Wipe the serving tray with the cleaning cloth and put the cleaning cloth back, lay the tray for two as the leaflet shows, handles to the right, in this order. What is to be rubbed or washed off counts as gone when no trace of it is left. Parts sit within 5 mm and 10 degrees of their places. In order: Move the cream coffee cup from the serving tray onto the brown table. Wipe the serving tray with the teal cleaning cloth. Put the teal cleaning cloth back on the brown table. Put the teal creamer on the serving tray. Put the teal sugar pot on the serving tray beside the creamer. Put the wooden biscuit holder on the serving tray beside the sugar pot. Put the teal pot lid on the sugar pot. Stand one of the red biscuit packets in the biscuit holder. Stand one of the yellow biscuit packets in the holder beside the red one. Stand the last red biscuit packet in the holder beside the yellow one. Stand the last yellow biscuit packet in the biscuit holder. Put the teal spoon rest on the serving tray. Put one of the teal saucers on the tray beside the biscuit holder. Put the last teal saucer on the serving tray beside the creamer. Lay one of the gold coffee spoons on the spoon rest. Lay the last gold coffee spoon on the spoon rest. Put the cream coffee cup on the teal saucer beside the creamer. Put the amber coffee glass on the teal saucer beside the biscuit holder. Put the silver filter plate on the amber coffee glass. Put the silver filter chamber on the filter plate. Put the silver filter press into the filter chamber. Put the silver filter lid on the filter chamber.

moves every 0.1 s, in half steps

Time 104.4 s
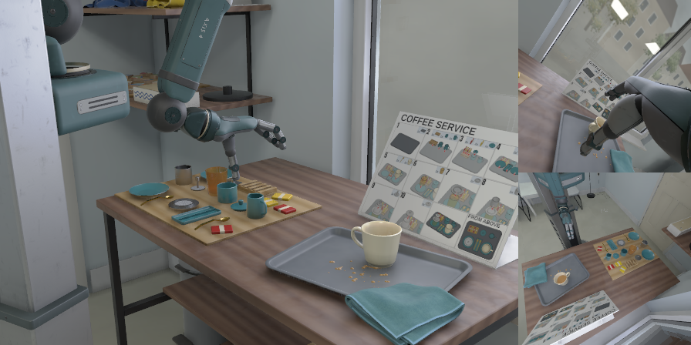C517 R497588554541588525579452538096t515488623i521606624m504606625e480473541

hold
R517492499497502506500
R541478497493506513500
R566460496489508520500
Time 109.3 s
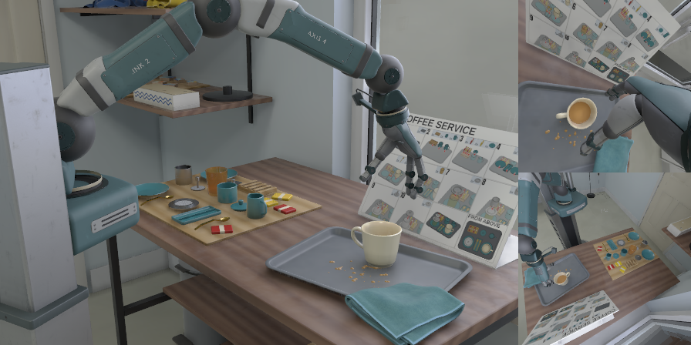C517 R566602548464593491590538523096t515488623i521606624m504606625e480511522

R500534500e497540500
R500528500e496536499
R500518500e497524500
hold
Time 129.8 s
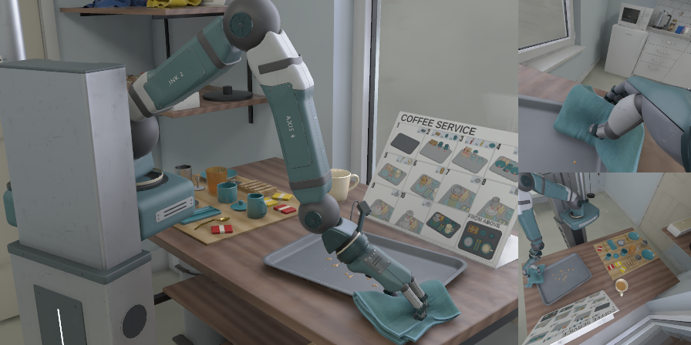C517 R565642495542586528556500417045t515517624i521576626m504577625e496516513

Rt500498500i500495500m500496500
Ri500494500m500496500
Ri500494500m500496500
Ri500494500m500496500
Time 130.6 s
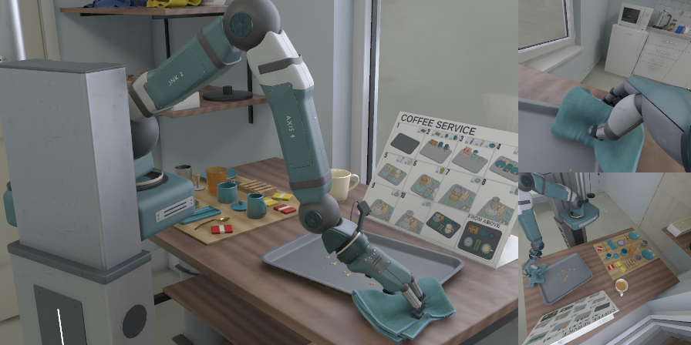C517 R565643495542586528556500417039t515515624i521566626m505570625e496516513

Ri500494500
hold
Ri500493500
Ri500492499
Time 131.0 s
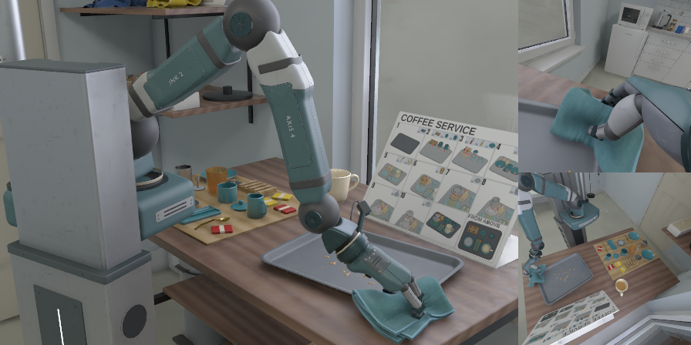C517 R565642495542586528556500417038t516514624i521564626m505571624e496516513

Rt500508499i500493498m499500500
Rt501521496i500486494m500495499
Rt502533492i499479491m500491498
Rt502534490i499477490m500490498
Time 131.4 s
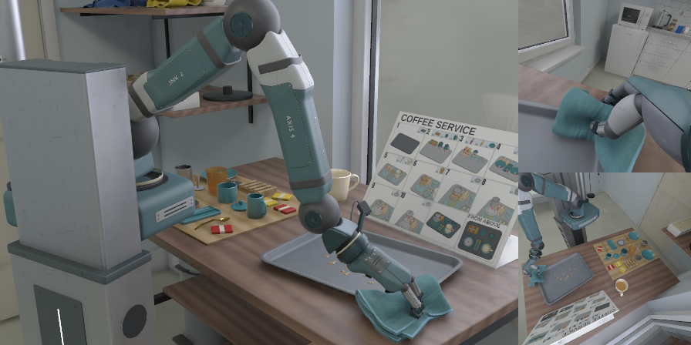C517 R565642495542586528556500417023t517524623i521558625m505566623e496516513

R500502500i498478491m500492498
Rt501528490i500478491m500494499
Rt501528490i502477491m500494499
Rt500529489i498477490m500494499
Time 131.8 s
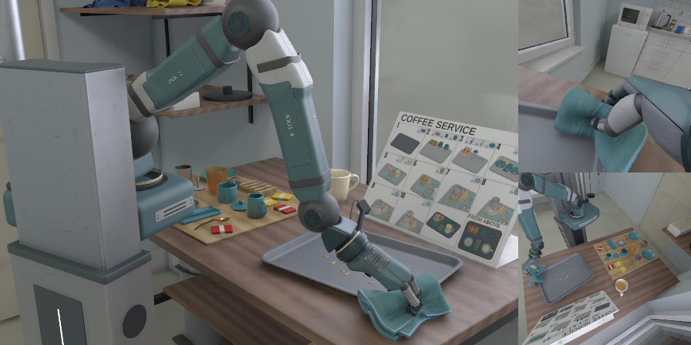C517 R565642495542586528556500417015t519528623i521555625m505560623e496516513

Rt500531488i498476489m500493498
Rt500532488i498475489m500493498
Rt500533487i497474489m500493497
Rm500493498
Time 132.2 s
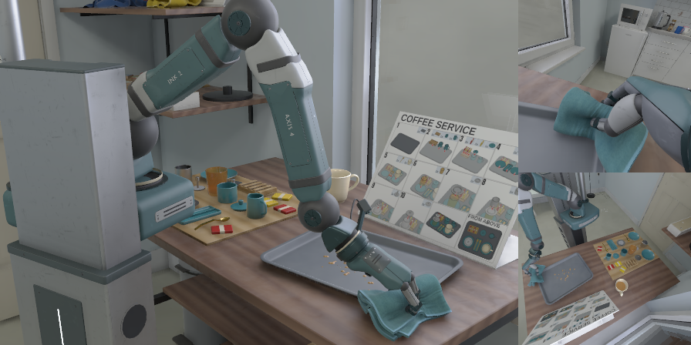C517 R565641495542586528556500417014t519527624i521554626m505558623e496516513

Rt501534487i497473488m500492498
Rt501535486m500492497
Rt500536486i496473487m500492497
Rt500537485i496473486m500491496
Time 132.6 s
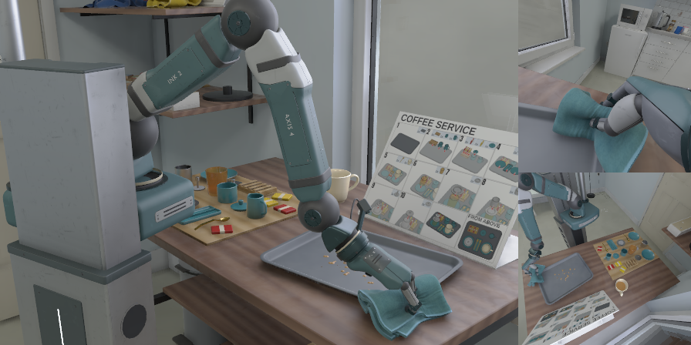C517 R565641494542586528556499417013t519526624i522552626m504556624e496515513

Ri496473486
Rt501538485
hold
R500506503
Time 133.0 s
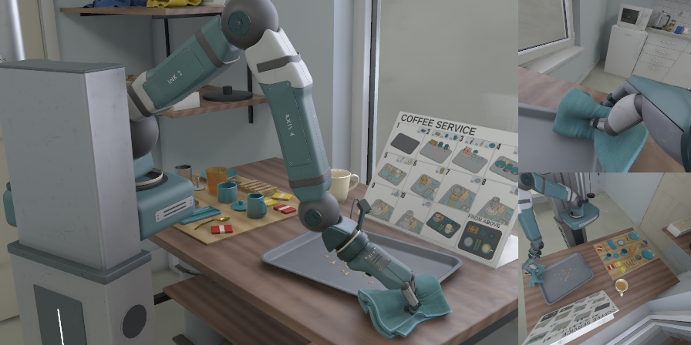C517 R565641495542586528556500417012t519526625i522552626m504556624e496515513

R500480503
R500448503
R499414501t501537485m501492497
R500392500
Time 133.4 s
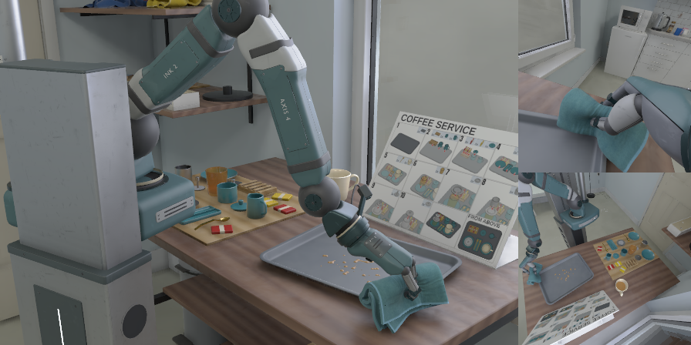C517 R565632495542586528556500417010t519528625i522552626m504554623e490508516

R500384500
R500386503
R500388506t501537484
R500390511500498500500
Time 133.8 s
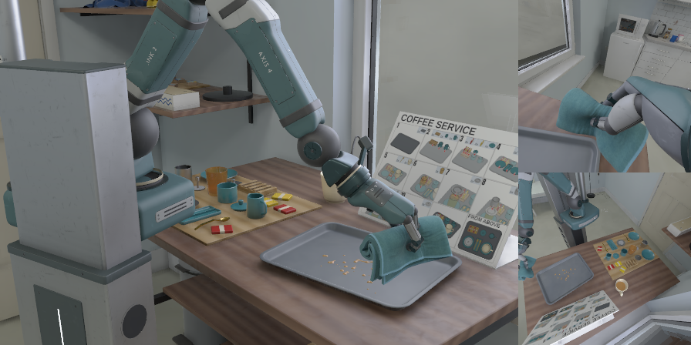C517 R565611495542586528556500417009t519528625i522552626m505553624e474495522

R494394527499494501500
R488406549499490501500
R478428573500486500500
R473450593500484500500
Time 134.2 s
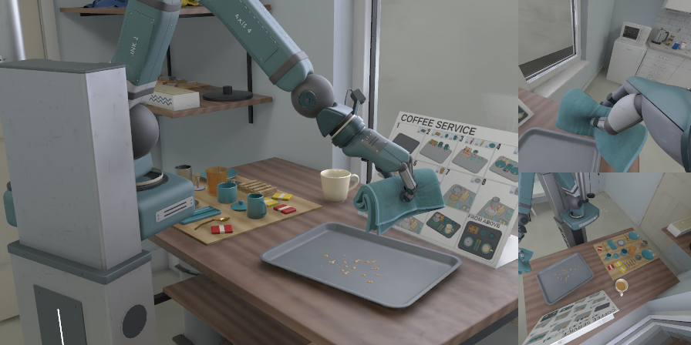C517 R562589504540587530561500421009t519528625i522552626m505553624e458487530

R472474603500480500500
R471490610500478500500
R470498614501476501500
R470500614501476501500
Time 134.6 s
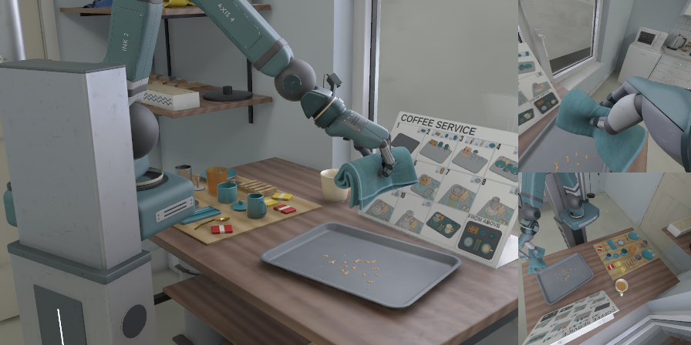C517 R555585525535587536572500431009t520528625i522552626m505553623e448484536

R469502616500474500500
R470502614500472500500
R470500614501472501500
R470502611501474501500
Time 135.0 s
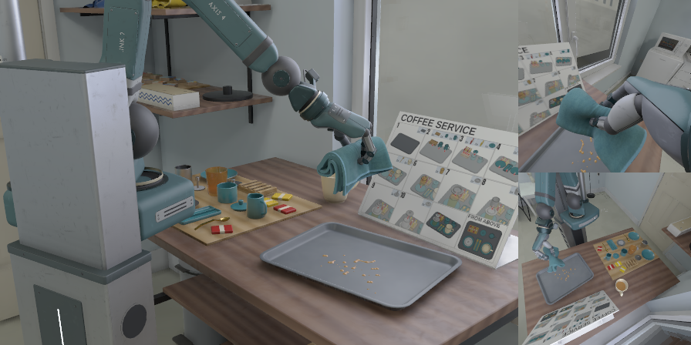C517 R549585547528587541583499445009t520528625i522552626m505552623e442483539

R475502594503478500500
R483502571501484501500m500494497
R490500543500490500500t499538484
hold
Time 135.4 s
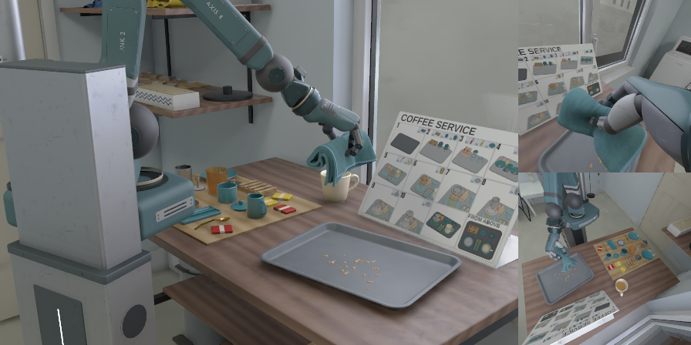C517 R545585560523587544589500455009t521528625i522552626m505552623e440483539

R499500510
Rm500494497
hold
hold
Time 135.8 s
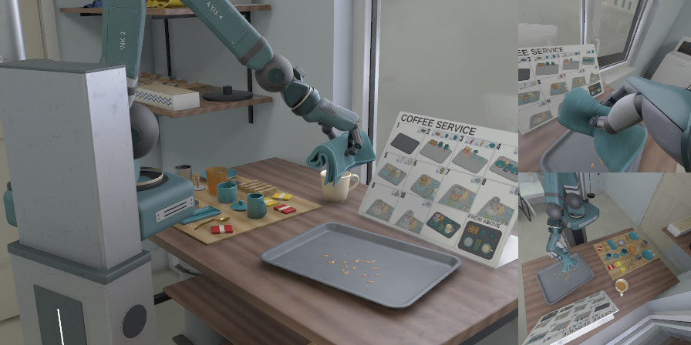C517 R545585561522587545590500456009t521528625i522552626m504552623e440483539

R499500504501498501500
R500500506
hold
hold
